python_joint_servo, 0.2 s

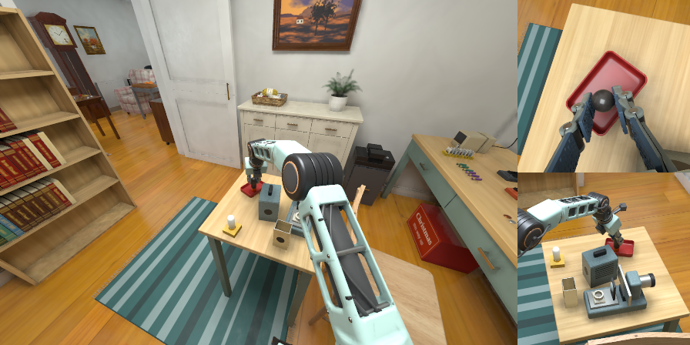R joints -34 56 8 58 -13 41 13, 643 472 80, 36 24 -90, 54 -84 -1, 28. Torso joints 272. Camera 1 169 644, 74 32 -59, 39 -92 0
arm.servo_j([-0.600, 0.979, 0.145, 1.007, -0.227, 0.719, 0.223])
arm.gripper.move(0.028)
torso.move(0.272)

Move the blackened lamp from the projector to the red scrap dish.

arm.servo_j([-0.603, 0.982, 0.141, 1.014, -0.228, 0.707, 0.229])
arm.gripper.move(0.050)
